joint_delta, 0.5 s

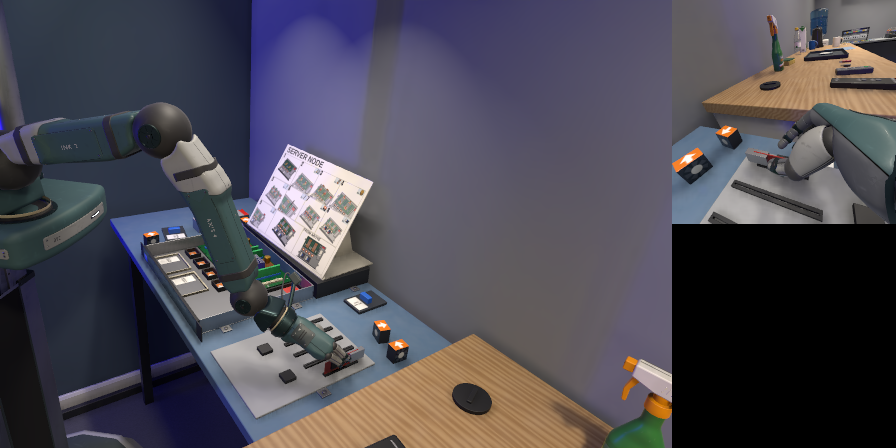R joints 4 67 92 -37 61, 748 -15 902, 56 49 -67, 66 -75 0, 10, tips 15 29 125, 15 64 125, 6 44 74. Torso joints 766. Base. Camera 744 -805 1548, -4 91 -40, 99 8 9

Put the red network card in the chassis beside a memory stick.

R501501501503494500t500500499i500501500m500500500 B500500500
